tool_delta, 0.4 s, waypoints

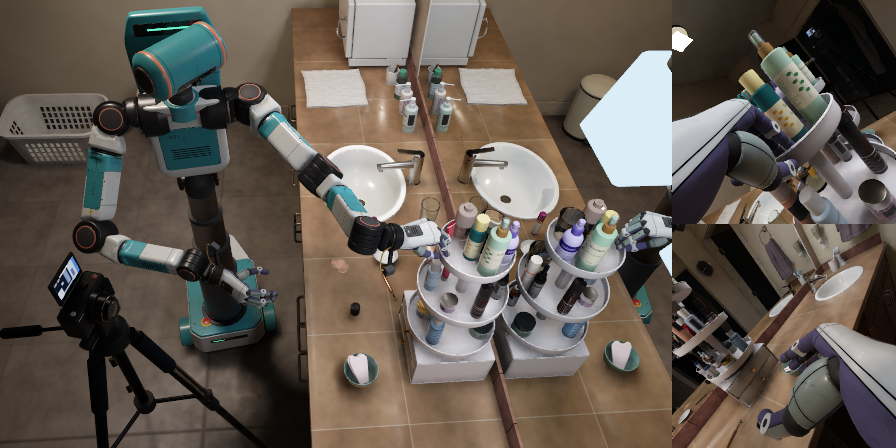R -138 1339 912, 88 29 38, 38 4 -92, 63, tips 15 8 122, 21 87 123, 4 87 123, -12 87 119, -27 88 105. L 299 1092 845, 53 84 13, -81 55 -21, 7, tips 15 -40 123, 24 -64 123, 6 -61 123, -8 -31 78, -18 -32 70. Camera 1602, 3 76 65, 100 -4 0

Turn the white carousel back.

R499502499500500500501t500499500i500500500m500500500r500500500l500500500 L501501499500501502493t501489495i500506499m500505498r500502494l501501494
